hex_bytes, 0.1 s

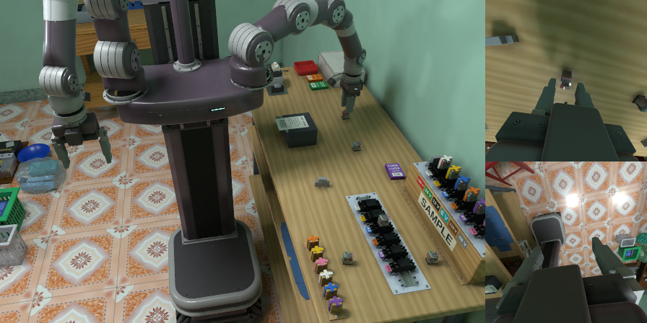R -416 660 799, 0 100 0, -99 0 -16, 94. L 391 925 1410, 0 100 -1, 16 0 -99, 39. Base. Camera 985, -2 65 76, 100 3 0

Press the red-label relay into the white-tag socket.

8008008008008008000007FE7FF8618117F880096A800800800
